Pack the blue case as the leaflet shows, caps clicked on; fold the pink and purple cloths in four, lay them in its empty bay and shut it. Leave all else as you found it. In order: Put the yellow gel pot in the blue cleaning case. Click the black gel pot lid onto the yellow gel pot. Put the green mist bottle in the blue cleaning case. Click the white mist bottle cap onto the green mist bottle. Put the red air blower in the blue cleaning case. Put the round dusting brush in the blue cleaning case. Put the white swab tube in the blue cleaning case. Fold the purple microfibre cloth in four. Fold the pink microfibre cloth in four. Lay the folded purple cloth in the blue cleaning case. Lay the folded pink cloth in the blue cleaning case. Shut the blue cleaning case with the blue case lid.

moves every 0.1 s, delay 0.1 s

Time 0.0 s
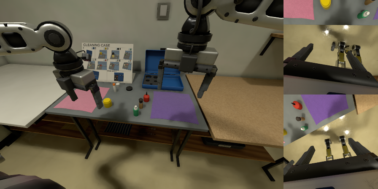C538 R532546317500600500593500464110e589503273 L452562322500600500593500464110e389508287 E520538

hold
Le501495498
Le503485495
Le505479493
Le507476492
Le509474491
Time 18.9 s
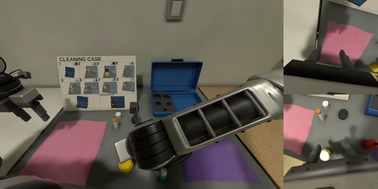C538 R492586294476587544588500547065e573518284 L404575314500600500600500500060e385495249 E520538

R494517486
R498510495
R500503499
hold
hold
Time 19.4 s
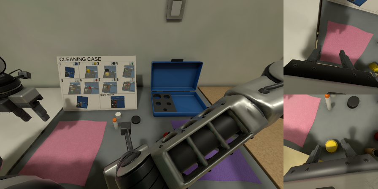C538 R488592286475586543586500550065e566522286 L404575314500600500600500500060e385495249 E520538

R499505501500500500492
R498510500500500500483
R498508500
R499504500
R500501500500500499500
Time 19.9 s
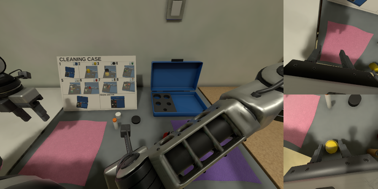C538 R488595286475586543586500550048e565523287 L404575314500600500600500500060e385495249 E520538

R500500500
hold
R500500500500500500481
hold
hold
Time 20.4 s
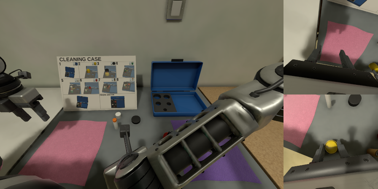C538 R488595286475587543586499550040e565523287 L404575314500600500600500500060e385495249 E520538

hold
R500498500
R500489500
R502477503
R506469515
R511467528500501500500
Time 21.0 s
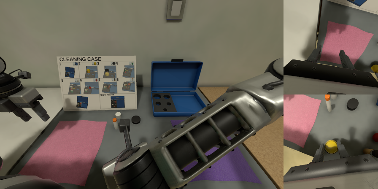C538 R488589287475587543586499550039e566520286 L404575314500600500600500500060e385495249 E520538

R516474538500505500500
R519484545500510500500
R520492548500510500500
R521496549500509500500
R521498549500509500500
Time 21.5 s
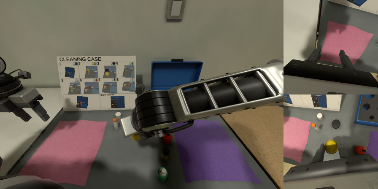C538 R498578311481587546592500539039e578514282 L404575314500600500600500500060e385495249 E520538

R521499549501508500500
R521500548501508500500
R520500548500508500500
R520500548500508500500
R520500548501508500500
